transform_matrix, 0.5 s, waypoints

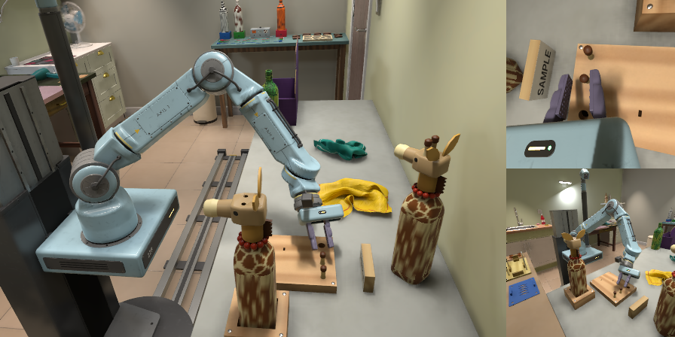R 630 -83 79, 21 -76 -62, -96 -26 0, 27. Camera 603 -761 666, -14 86 -49, 99 13 -6
matrix: 0.160 -0.965 0.210 0.630 -0.595 -0.264 -0.759 -0.083 0.788 -0.003 -0.616 0.079; gripper: 0.027

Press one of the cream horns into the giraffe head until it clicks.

matrix: 0.159 -0.966 0.203 0.638 -0.595 -0.258 -0.762 -0.086 0.788 0.001 -0.615 0.051; gripper: 0.019
